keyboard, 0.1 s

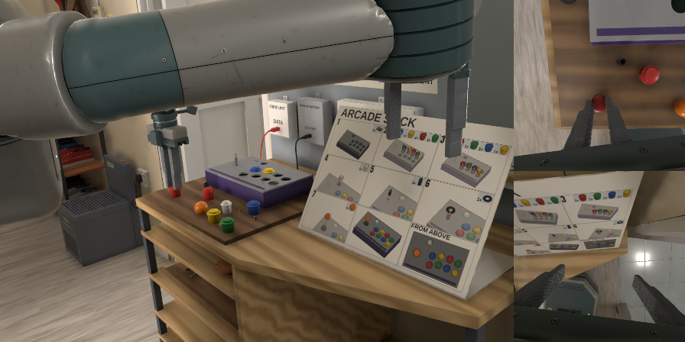R 250 225 794, 0 100 0, 41 0 -91, 128. L -267 446 1323, 0 100 1, 70 0 -72, 23. Base. Camera 496, -2 31 95, 100 8 0

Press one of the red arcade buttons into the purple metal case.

L> d2 r6 x23
